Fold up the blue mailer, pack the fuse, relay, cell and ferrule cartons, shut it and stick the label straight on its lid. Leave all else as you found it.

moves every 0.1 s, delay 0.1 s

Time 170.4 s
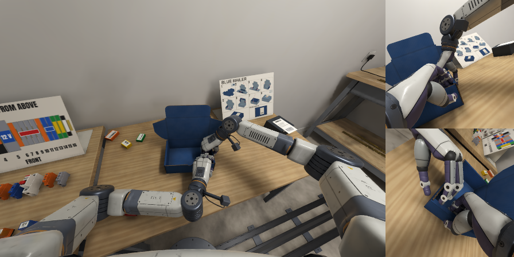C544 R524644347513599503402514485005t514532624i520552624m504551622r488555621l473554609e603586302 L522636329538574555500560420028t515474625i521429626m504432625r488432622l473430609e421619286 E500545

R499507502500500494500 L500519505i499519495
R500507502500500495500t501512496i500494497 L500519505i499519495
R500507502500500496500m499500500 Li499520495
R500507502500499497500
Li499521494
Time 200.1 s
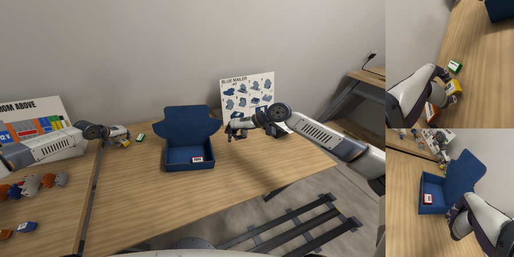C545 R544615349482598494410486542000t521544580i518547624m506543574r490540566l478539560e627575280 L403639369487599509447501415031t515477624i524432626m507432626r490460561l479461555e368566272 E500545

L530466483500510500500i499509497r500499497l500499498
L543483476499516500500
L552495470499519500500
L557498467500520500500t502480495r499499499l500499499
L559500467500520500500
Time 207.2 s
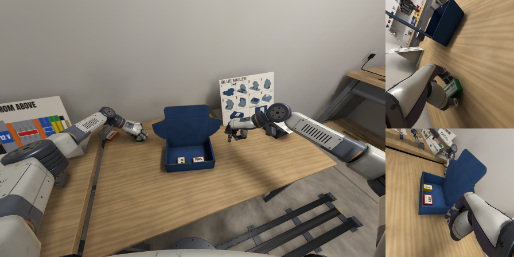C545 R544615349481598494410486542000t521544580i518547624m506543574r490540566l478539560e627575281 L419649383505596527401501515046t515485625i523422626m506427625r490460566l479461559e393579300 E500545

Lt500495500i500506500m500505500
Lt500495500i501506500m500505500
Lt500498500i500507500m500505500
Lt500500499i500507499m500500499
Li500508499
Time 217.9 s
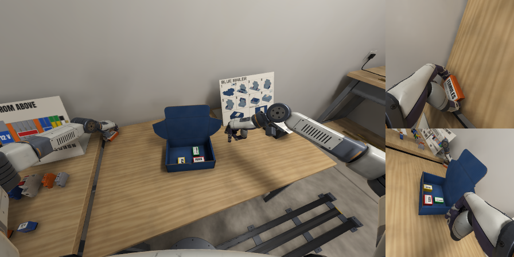C545 R544615349481598494410486542000t521544580i518547624m506543574r490540566l478539560e627576281 L374649388474596509470501405064t515495625i524416626m507416625r490460559l479460554e377572285 E500545

hold
L500497500
L500475500r499499499l500499499
L501449500
L505440496500501500500
L514448490500503500500i499511499r500499499l500500499
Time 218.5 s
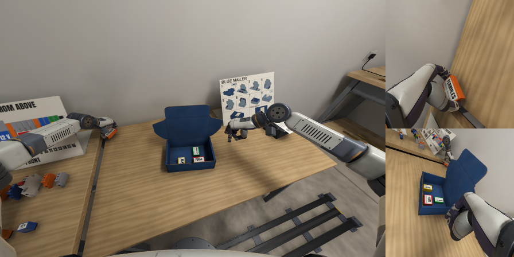C545 R544615349482598494410486542000t521544580i518547624m506543574r490540566l478539560e627576280 L374639387474596509470500405064t515495625i524416626m506416625r490458557l478458552e375568282 E500545

L528466480500508500500e486481481
L540483471500513500500e486488477
L548494464499517500500e487493475
L552499461499518500500
L554500460500517499500
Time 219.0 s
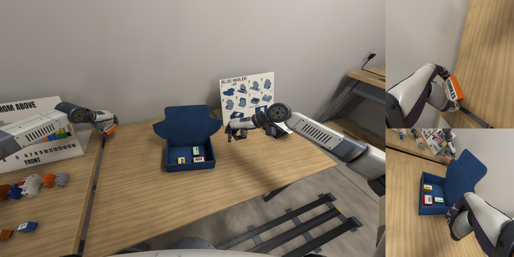C545 R544615349481598494410486542000t521544580i518547624m506543574r490540566l478539560e627575280 L389623376475596513454500411064t515495625i524416625m506416625r490458556l478458551e367560272 E500545

L555501460500517499500
L555501460499518499500
L555501460499518500500
L555501460499517500500
L554501462500517499500t500478498r500499500
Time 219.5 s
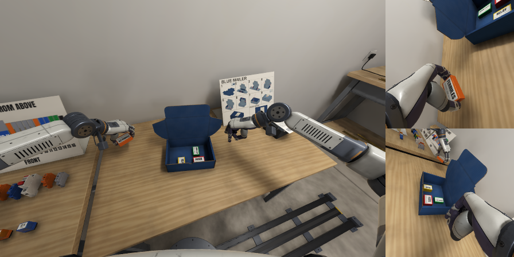C545 R544614349481598494410486542000t521544580i518547624m506543574r490540566l478539560e627575281 L417623356480596520429500430064t515495625i524416625m506416625r490458556l478458551e364559264 E500545

L555501466500518499500e502499507
L556500472499518499500e507501518
L557500488499517500500
L559501504499517500500
L560501517500517500500
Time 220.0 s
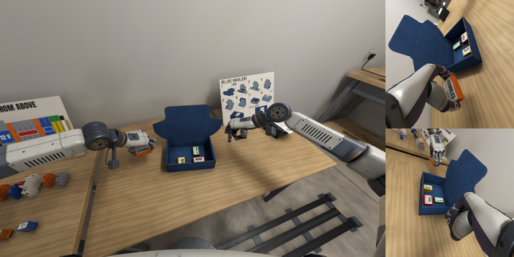C545 R544615349482598494410486542000t521544580i518547624m506543574r490540566l478539560e627575281 L446623341487596525411500455064t515495624i524416625m506416625r490457556l478458551e367561271 E500545

L560501523500517500500
L557502524500517499500e538506549
L552504521500517499500e539504543
L540512516500512500500
L528521512501507500500
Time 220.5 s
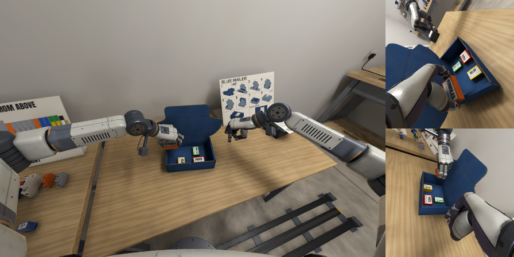C545 R544615349482598494410486542000t521544580i518547624m506543574r490540566l478539560e627575281 L476624351496596527401500484064t515495624i524416625m506416625r490457556l478458551e385565296 E500545

L515532507501503499500
L506539503
L502539500500500500500
L500534500
L500525500
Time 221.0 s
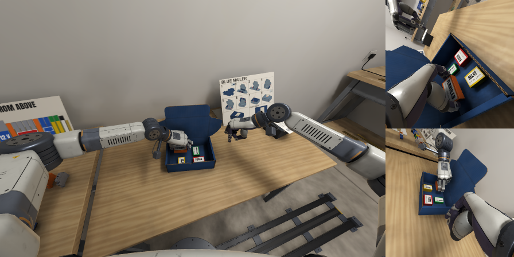C545 R544615349482598494410486542000t521544580i518547624m506543574r490540566l478539560e627575281 L485640355497596527400500491064t515495624i524416625m506416625r490457556l478458551e394574302 E500545

L500518500e503506500
L500509500
L499503500
hold
hold
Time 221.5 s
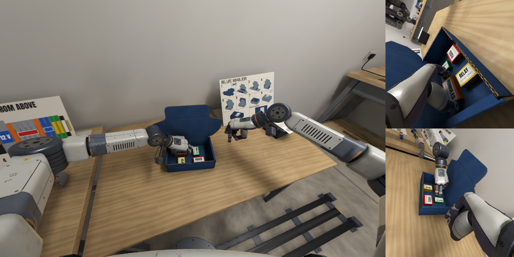C545 R544615349481598494410486542000t521544580i518547624m506543574r490540566l478539560e627576281 L485648355498596528400500491064t515495624i523416625m506416625r490457556l478458551e395577302 E500545

Lt501484500i499508500m500508499
Lt500494500i500503500m500503500
Lt500501500i500499500m500499500
Lt500503500i500497500m500497500
Lt500504500i500495500m500495500
Lt500509500i500486500m500488500r500502503l500501504
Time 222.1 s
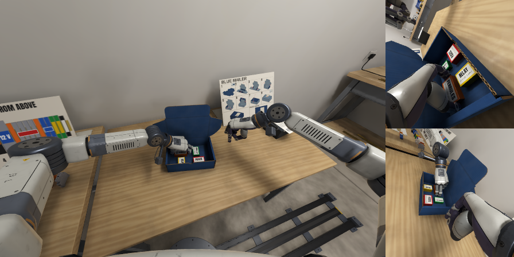C545 R544615349481598494410486542000t521544580i518547624m506543574r490540566l478539560e627576281 L485648355498596528400500491069t515498624i523415625m506415625r490457556l478458551e395577302 E500545

Lt500506500i501484499m500490500r500501503l500501503
Lt501501500i501486499r500502507l501502506
Li501493499r500500504l501501503
Li500502500r500500502l500500503
L500496500i500506501r500500502l500500502
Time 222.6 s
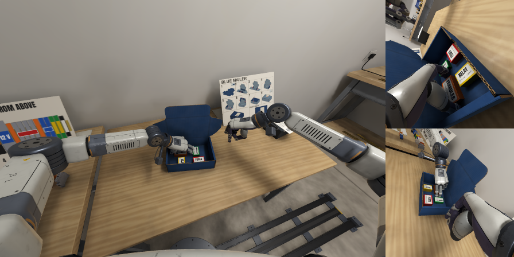C545 R544615349481598494410486542000t521544580i518547624m506543574r490540566l478539560e627576281 L485649355497596527400500491089t515503624i524397625m506403625r490459562l478461557e395577302 E500545

L500477500
L500456500i500503500r500500502
L498448499r500500502l501500501
L495451497499499499500e488476497
L485461495493491494500r500501501e483481490
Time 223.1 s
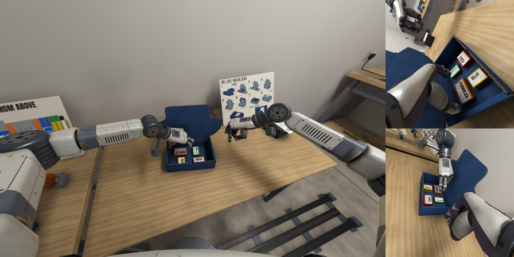C545 R544615349481598494410486542000t521544580i518547624m506543574r490540566l478539560e627575281 L484632355497596528400500490085t515503624i524404625m506403625r490459565l479461559e392571302 E500545

L475470492487483489500r500501501
L466481488482478486500
L461487486481476485500
L460491485480475484500
L460491485481474484500
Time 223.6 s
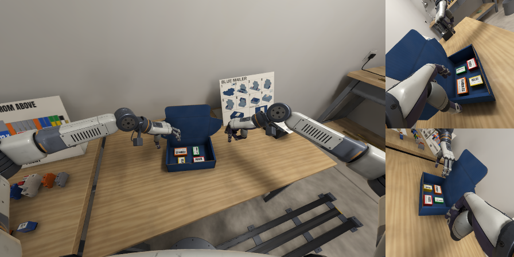C545 R544615349481598494410486542000t521544580i518547624m506543574r490540566l478539560e627575281 L470619348513599504411514456085t515503624i524404625m506403625r490460566l479461559e379565290 E500545

L459491485481474485500
L462492486482477486500
L476495491488485491500
L491499496
hold
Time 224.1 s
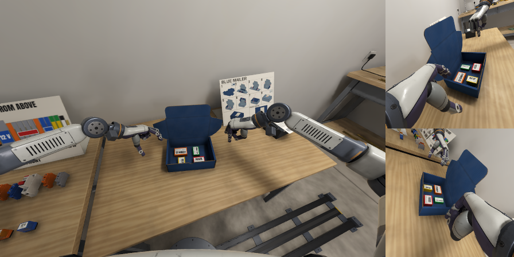C545 R544615349481598494410486542000t521544580i518547624m506543574r490540566l478539560e627576281 L454615341537592486437514424085t515503624i524404625m506403625r490460566l479461559e367563270 E500545

hold
hold
L500500500t504497501i500497500
Lt530480500i501488497m500491500r500501505l500500501
Lt553453488i502468485m499475497r498491534l500501514
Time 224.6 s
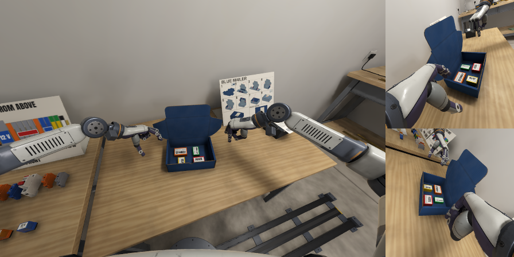C545 R544615349482598494410486542000t521544580i518547624m506543574r490540566l478539560e627575281 L454615341537592486437514424084t519501625i524402625m506403625r490460566l479461559e367563269 E500545

Lt551429469i502462477m499454484r493448553l492480540
L500500500500500499500t518420455i502471480m498460482r492404529l483437538
Lt487436459m499473482r495412500l478422512
Lt479464477i501493492m499488490r499452482l487443489
Lt489489493i499500500m500496496l497483491
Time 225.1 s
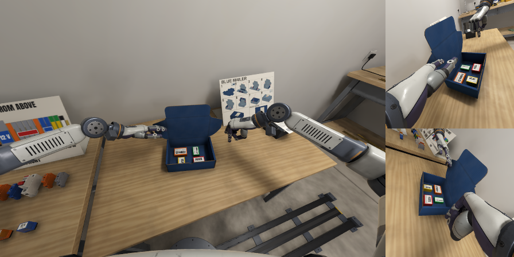C545 R544615349481598494410486542000t521544580i518547624m506543574r490540566l478539560e627575281 L454615341537592486437514424033t566403577i527360601m505350606r483367609l460393599e366563269 E500545

Lt497506506i493521517m499520514r501506504l501499498
Lt495521513i490554529m499568521r502544516l503519509
Lt485534512i493580522m501598489r505586497l511557504
Lt472542503i498570507m502579458r506583459l516569479
Lt471538496i500541497m505538453r506548447l513550459
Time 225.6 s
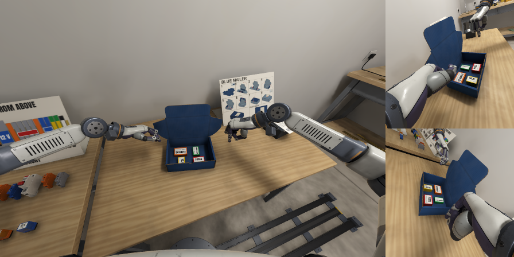C545 R544615349481598494410486542000t521544580i518547624m506543574r490540566l478539560e627575281 L454615341537592486437514424000t547423588i517425629m502437612r486433613l467428603e366563269 E500545

Lt480524494i500515497l509518464
Lt490509495m500501492
Lt494503496i500502499m500500497r500500497l501500495
Lt498502498m500500499
Lt498502498e501505500
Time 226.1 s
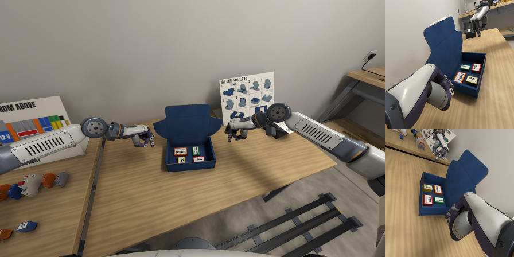C545 R544615349481598494410486542000t521544580i518547624m506543574r490540566l478539560e627575281 L454615341537592486437514424000t522454582i517452625m506456574r490460566l478461560e366563269 E500545

Lt499501499e501511498
Le502517497
Le502518496
Le503518497
Le503518497
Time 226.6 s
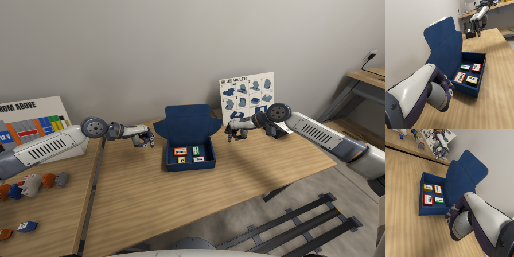C545 R544615349481598494410486542000t521544580i518547624m506543574r490540566l478539560e627575281 L454615341537592486437514424000t521456580i517452624m506456574r490460566l478461560e367569268 E500545

Le504518497
Le505519497
Le505519497
hold
hold
